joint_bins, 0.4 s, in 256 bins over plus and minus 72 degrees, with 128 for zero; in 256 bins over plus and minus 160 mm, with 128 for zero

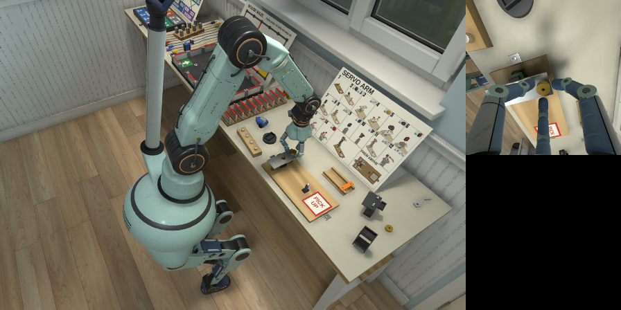R joints 2 11 120 1 38 37, 382 -11 824, 0 1 -100, 76 -65 0, 33, tips 0 -24 147, 21 12 146, -21 12 147. Torso joints 145. Base. Camera -189 -667 1734, 28 60 -75, 91 -41 2

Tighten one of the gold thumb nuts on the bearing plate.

128 129 128 128 127 128 58 128 128 127 128 128 128 128 128 128 128 128 128 128
